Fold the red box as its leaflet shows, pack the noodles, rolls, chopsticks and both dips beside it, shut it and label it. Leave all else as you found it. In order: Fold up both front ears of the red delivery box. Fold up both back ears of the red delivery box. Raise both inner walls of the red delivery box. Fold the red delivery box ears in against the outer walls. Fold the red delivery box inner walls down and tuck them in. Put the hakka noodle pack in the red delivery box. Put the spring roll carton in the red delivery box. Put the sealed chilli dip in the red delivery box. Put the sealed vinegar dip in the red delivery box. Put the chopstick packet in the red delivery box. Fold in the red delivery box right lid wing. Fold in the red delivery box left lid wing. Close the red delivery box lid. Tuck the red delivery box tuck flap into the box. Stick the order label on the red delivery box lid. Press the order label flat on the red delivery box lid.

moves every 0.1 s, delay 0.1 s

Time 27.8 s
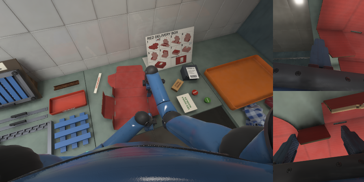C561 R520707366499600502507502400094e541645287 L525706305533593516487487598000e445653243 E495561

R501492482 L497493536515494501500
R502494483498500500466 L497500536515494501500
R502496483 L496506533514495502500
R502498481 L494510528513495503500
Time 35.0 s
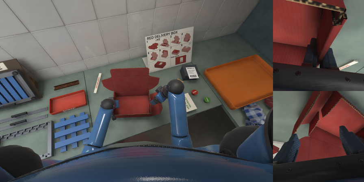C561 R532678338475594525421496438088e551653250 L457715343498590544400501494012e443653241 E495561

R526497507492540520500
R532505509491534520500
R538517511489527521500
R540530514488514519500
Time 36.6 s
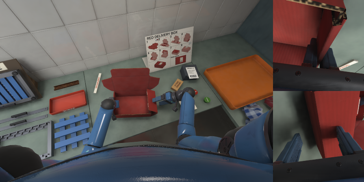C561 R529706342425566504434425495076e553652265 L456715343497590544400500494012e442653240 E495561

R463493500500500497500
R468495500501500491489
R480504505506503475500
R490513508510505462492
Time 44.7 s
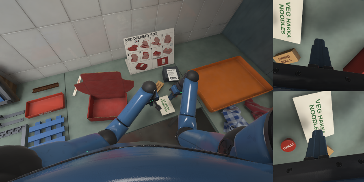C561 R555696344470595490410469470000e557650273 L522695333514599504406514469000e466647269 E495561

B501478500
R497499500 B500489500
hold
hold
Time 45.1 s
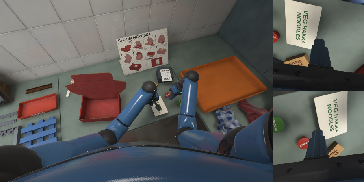C561 R555696344470595490410468470000e554650272 L521695333513599504406514468000e463647268 E495561

hold
hold
hold
hold
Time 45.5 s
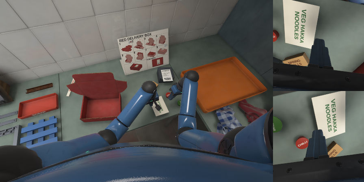C561 R556696344471595490410469470000e556650273 L522695333514599504406515468000e465647268 E495561

hold
hold
R498502499 L498502499
R498517499 L498518499
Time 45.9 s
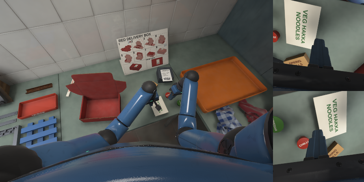C561 R555696344470595490410469470000e556650272 L522696333514599504406514469000e465647268 E495561

R498534499 L499535499
R497541498 L500542500
R497540498 L500540501
R497532499 L500532500501500500500
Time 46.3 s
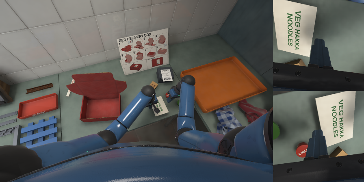C561 R554711344470595490410469470000e555651271 L522711333513599504406514468000e464647268 E495561

R497522499 L502523500
R495511498 L505512501
R493503497 L507503502
R492500497 L508499503
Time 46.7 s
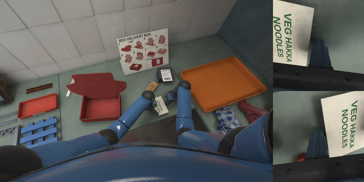C561 R552719343470595490410469470000e555651271 L523719333513599504406514469000e466646270 E495561

R492499497 L508499503
L505499501
hold
hold
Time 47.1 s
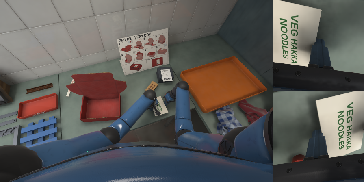C561 R550719342471595491410470470000e554651270 L525719334513599504406514469000e468645271 E495561

R497500499
R497497499 L503496501
R497479499 L503478501
R497459499 L504457501
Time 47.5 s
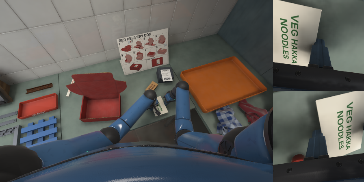C561 R550715342471595491410470470000e554651269 L525715334513599504406513469000e467645270 E495561

R497449499 L503448501
R494450498 L500448500
R482457497501501501500 L489455500500501499500
R469466497502501501500 L475465501500502499500
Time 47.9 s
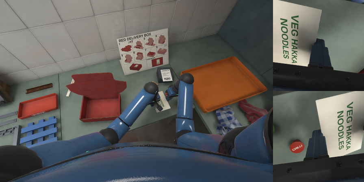C561 R547695342471596492409470470000e553651269 L522695334513599504406513469000e465646269 E495561

R457481496500502501500 L462480500500503499500
R449493495497503501500 L454492500500503499500
R446498495497503501500 L451498500500503500500
R446499496499503501500 L451499500500503500500
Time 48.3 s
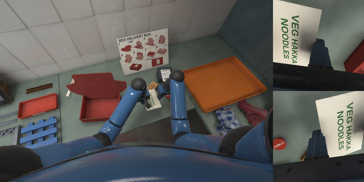C561 R528690341472596492408471474000e550652268 L503690334513599503405513473000e457650264 E495561

R447500495500503502500 L452499500500503499500
R447499495500503502500 L452498499501504499500
R446499495499503502500 L452498500501504500500
R446499496500503501500 L452499500500503500500
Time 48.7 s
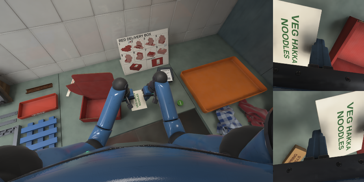C561 R506690339471596493407470479000e546651268 L480690333513599503403514478000e449652258 E495561

R446499496500503501500 L451499499500503500500
R446498496500503502500 L451499500501503500500
R446498496500503502500 L452499499501503500500
R446498496500503502500 L452499499500504500500
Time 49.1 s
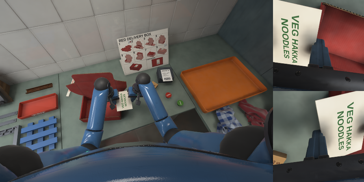C561 R484690337471596495406471483000e539650272 L458690333513599503403514482000e445652254 E495561

R446498496500503502500 L451499499500504499500
R446498496500503502500 L451499499500503499500
R446498496500503501500 L451500499500503500500
R446499496500503501500 L452500500501504500500
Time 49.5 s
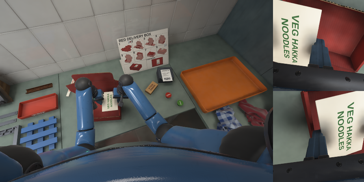C561 R462691336471596496405471488000e529646277 L435690332514599501402514487000e441652255 E495561

R447502496500503502500 L453504500501504500500
R451509496500503502500 L457511499500503500500
R465524497 L471526499500502500500
R481539499 L487541500
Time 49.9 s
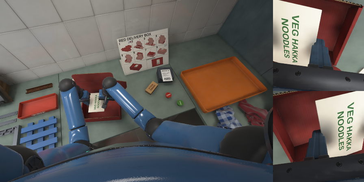C561 R444697334471596497405471492000e519642281 L417696332514599501401514491000e438651258 E495561

R492546499 L498548499
R496544499 L502546499
R497530499 L503533500
R497515500 L503517500
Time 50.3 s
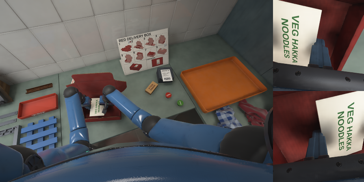C561 R442716334470595497405470492000e516640283 L415716332514599501401514492000e437652257 E495561

R496508500 L503509500
R496506500 L503508500
R497503500 L503505500
hold
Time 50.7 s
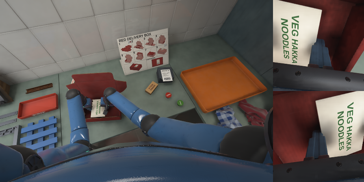C561 R442719334470595498405470492000e515639284 L415718332513599501401513492000e437652258 E495561

hold
hold
R504500500 L497500499
R510495501 L491495499
R508473501 L492473499
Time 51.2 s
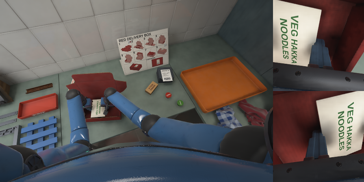C561 R443719334470595497405470492000e518640283 L414718332514599501401514492000e437651258 E495561

R503451500 L497450499
R501440499 L499441499
R506444499500502499540 L496443498501500500540
R529466502498512495540 L479461494509499500500
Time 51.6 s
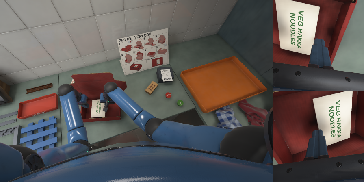C561 R445695335469595498405469493000e521643280 L412694332514599503401514492000e436651259 E495561

R554489504496522490540 L461480490517497500500
R566500504496526488540 L454489487521496500500
R568501503497526488540 L454489486522497500500
R569501503497527488540 L462491489518497500500
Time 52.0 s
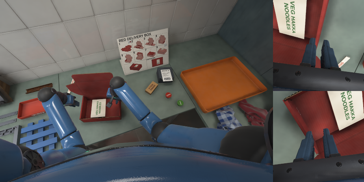C561 R468692336482598501404483524038e531648274 L396688327513595528402516492030e437653250 E495561

R568501506497526489540 L473494493513498501500
R565501517497522490500 L486497497506499501500
R560501529497516492500
R552501541498509495500 L500500501500500500500
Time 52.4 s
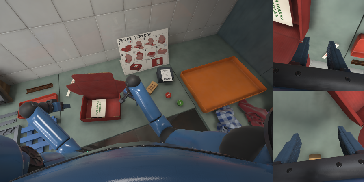C561 R497692342497600501417497556085e538649275 L386686325512589544402517492040e437653248 E495561

R545501551
R541501555
R540501555
R540507553
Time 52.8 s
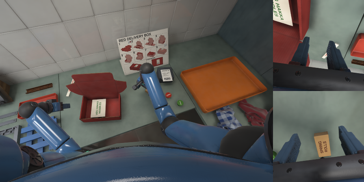C561 R516693363500600499420501560085e540643290 L386686325512589544402518492040e437653248 E495561

R536514548
R522523529
R509527511
R502518502
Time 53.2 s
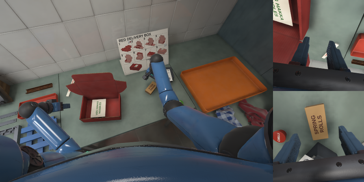C561 R528701379500600499420501560085e542637302 L386686324512589543402517492040e436653247 E495561

R500505499
hold
hold
hold
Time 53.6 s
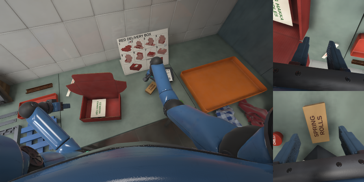C561 R528704380500600500420501560085e542637302 L386686325512589544402518492040e437653248 E495561

hold
hold
R500499500 L501500500
hold
